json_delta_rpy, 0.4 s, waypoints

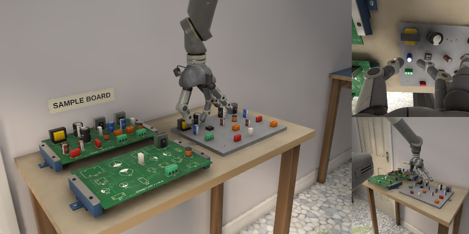R 538 -279 59, -1 0 -100, -64 -77 0, 32, tips 0 -29 176, 30 125 157, 0 27 178, -30 125 157. Base. Camera 396 658 404, 21 -92 -34, -98 -21 -2

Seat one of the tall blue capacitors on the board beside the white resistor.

{"arm": {"position": {"x": 0.1, "y": 0.6, "z": -3.5}, "rotation": {"roll": -0.3, "pitch": -0.2, "yaw": 0.3}, "grip": 0.20, "thumb": {"thumb_x": 0.0, "thumb_y": 3.1, "thumb_z": -0.5}, "index": {"index_x": 0.0, "index_y": -0.5, "index_z": 0.5}, "middle": {"middle_x": 0.0, "middle_y": -2.0, "middle_z": 0.0}, "ring": {"ring_x": 0.0, "ring_y": -0.4, "ring_z": 0.4}}, "base": {"forward": -0.2, "left": 0.0, "turn_left": 0.0}}
